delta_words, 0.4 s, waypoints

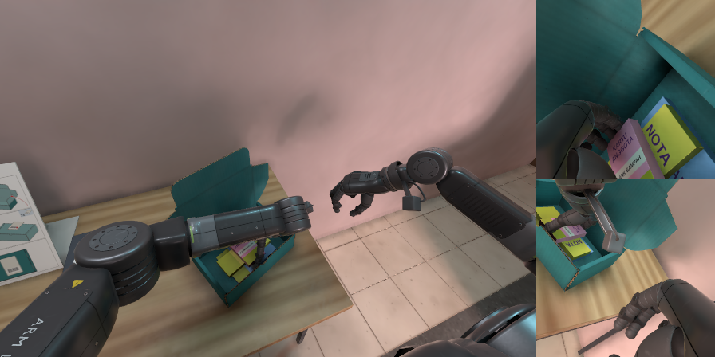R 210 476 391, -8 100 3, -90 -8 44, 24, tips 15 27 124, 24 67 126, 6 66 125, -10 40 66, -21 39 59. L -60 568 332, -25 94 -24, 69 -1 -72, 85, tips 16 4 125, 21 -96 125, 4 -96 125, -13 -90 121, -28 -91 109. Base. Camera 613, 0 68 73, 100 0 0

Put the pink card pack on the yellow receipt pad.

R right 0 close 1t500501500i500500500m500500500r500500501l500500500 L left 1 tipaway 0 open 5t500503500i500497500m500497500r500497500l500498499 B500500500
